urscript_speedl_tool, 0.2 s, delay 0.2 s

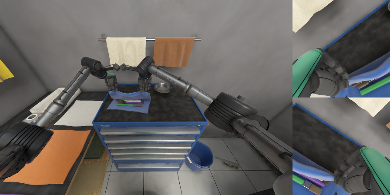R -30 339 521, -9 100 1, 4 0 100, 0, tips 16 40 125, 22 52 126, 5 50 125, -13 47 122, -28 49 109. L -201 339 529, 9 100 -1, -7 0 -100, 0, tips 15 -38 125, 22 -52 126, 5 -51 125, -12 -47 122, -27 -49 109. Base. Head 0 36. Camera 579, 0 61 79, 100 0 0

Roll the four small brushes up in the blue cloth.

speedl(in_tool([0.000, 0.071, -0.006, 0.00, 0.00, 0.00]), a=5) # right
rq_move(255) # right
set_thumb([0.000, 0.000, 0.000]) # right
set_index([0.000, 0.000, 0.000]) # right
set_middle([0.000, 0.000, 0.000]) # right
set_ring([0.000, 0.000, 0.000]) # right
set_little([0.000, 0.000, 0.000]) # right
speedl(in_tool([0.002, -0.073, -0.011, 0.00, 0.00, 0.00]), a=5) # left
rq_move(255) # left
set_thumb([0.000, 0.000, 0.000]) # left
set_index([0.000, 0.000, 0.000]) # left
set_middle([0.000, 0.000, 0.000]) # left
set_ring([0.000, 0.000, 0.000]) # left
set_little([0.000, 0.000, 0.000]) # left
set_base([0.000, 0.000, 0.00])
set_head([0.00, 0.00])
